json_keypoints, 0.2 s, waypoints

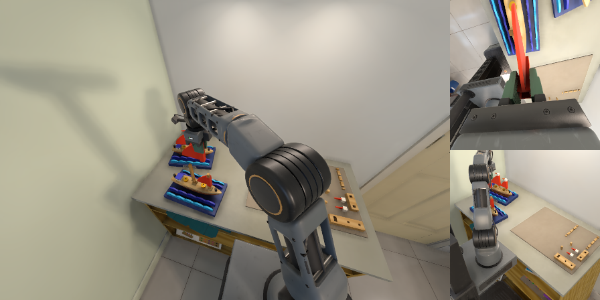R 390 393 1148, 1 -1 -100, 100 -7 1, 19. Base. Camera 18 189 1555, 67 19 -71, 27 -96 0
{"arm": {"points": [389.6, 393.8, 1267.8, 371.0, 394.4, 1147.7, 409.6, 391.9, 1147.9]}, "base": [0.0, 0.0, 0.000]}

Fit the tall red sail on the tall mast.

{"arm": {"points": [376.4, 440.1, 1276.7, 367.1, 440.2, 1156.6, 387.1, 438.7, 1156.8]}, "base": [-0.1, 0.0, 0.000]}
